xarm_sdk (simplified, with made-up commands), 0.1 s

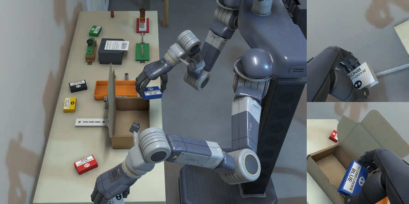R 406 65 176, 19 7 -98, 91 37 21, 70, tips 16 5 124, 21 90 126, 4 90 125, -13 88 122, -26 83 111. L 517 563 236, 0 0 -100, -97 -23 0, 43, tips 15 -16 124, 21 -74 125, 5 -74 126, -13 -74 122, -28 -71 109. Base. Camera 414 1125 1140, -1 -72 -69, -100 1 0
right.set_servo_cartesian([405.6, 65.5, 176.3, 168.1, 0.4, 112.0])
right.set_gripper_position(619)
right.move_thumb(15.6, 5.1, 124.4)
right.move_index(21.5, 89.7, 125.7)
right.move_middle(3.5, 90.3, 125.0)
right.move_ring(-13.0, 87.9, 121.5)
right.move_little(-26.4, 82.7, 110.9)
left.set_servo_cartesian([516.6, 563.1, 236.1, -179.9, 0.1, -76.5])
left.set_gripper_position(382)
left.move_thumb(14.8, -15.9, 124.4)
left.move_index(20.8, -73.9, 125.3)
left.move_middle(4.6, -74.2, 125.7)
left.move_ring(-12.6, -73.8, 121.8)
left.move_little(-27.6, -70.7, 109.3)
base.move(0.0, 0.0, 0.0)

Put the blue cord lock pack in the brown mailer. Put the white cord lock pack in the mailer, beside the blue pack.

right.set_servo_cartesian([412.3, 65.2, 170.7, 169.1, 0.0, 110.0])
right.set_gripper_position(491)
right.move_thumb(16.5, 18.1, 124.4)
right.move_index(20.9, 82.1, 125.2)
right.move_middle(3.1, 86.4, 124.9)
right.move_ring(-12.5, 86.4, 121.5)
right.move_little(-27.8, 86.3, 109.3)
left.set_servo_cartesian([516.6, 562.5, 236.5, -179.9, 0.2, -76.6])
left.set_gripper_position(253)
left.move_thumb(15.0, -28.5, 122.5)
left.move_index(21.2, -67.2, 124.3)
left.move_middle(4.8, -71.1, 125.1)
left.move_ring(-12.9, -70.8, 121.6)
left.move_little(-27.5, -70.8, 109.2)
base.move(0.1, -0.2, 0.0)
